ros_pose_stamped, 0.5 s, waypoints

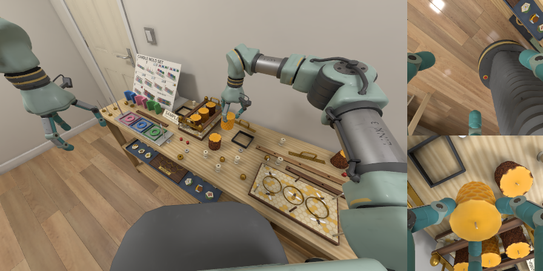R 609 -156 165, 1 0 -100, 12 99 0, 56, tips 0 -34 146, 30 18 146, -35 20 146. L 433 358 261, 0 -1 -100, 57 -82 1, 106, tips 0 64 147, 51 -30 147, -51 -30 147. Base. Head -4 45. Camera 108 -4 548, 70 -5 -71, -6 -100 0
right_pose: {position: {x: 0.6086, y: -0.1563, z: 0.1650}, orientation: {x: 0.062, y: 0.998, z: 0.000, w: 0.004}}
right_gripper: {position: 0.0564}
right_thumb: {thumb_x: 0.0000, thumb_y: -0.0338, thumb_z: 0.1463}
right_index: {index_x: 0.0301, index_y: 0.0175, index_z: 0.1459}
right_middle: {middle_x: -0.0346, middle_y: 0.0199, middle_z: 0.1464}
left_pose: {position: {x: 0.4333, y: 0.3576, z: 0.2606}, orientation: {x: 0.955, y: 0.298, z: -0.001, w: 0.007}}
left_gripper: {position: 0.1056}
left_thumb: {thumb_x: 0.0000, thumb_y: 0.0639, thumb_z: 0.1466}
left_index: {index_x: 0.0513, index_y: -0.0296, index_z: 0.1468}
left_middle: {middle_x: -0.0514, middle_y: -0.0295, middle_z: 0.1468}
base: {forward: 0.0000, left: 0.0000, turn_left: 0.000}
head: {pan: -0.065, tilt: 0.786}

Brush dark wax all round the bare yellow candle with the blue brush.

right_pose: {position: {x: 0.5117, y: -0.1605, z: 0.2637}, orientation: {x: 0.244, y: 0.970, z: -0.001, w: 0.000}}
right_gripper: {position: 0.0414}
right_thumb: {thumb_x: 0.0000, thumb_y: -0.0180, thumb_z: 0.1414}
right_index: {index_x: 0.0101, index_y: 0.0075, index_z: 0.1389}
right_middle: {middle_x: -0.0133, middle_y: 0.0081, middle_z: 0.1394}
left_pose: {position: {x: 0.4842, y: 0.3177, z: 0.2267}, orientation: {x: 0.735, y: 0.678, z: -0.005, w: 0.017}}
left_gripper: {position: 0.0662}
left_thumb: {thumb_x: 0.0000, thumb_y: 0.0483, thumb_z: 0.1465}
left_index: {index_x: 0.0311, index_y: -0.0181, index_z: 0.1375}
left_middle: {middle_x: -0.0309, middle_y: -0.0180, middle_z: 0.1375}
base: {forward: -0.0001, left: 0.0000, turn_left: 0.000}
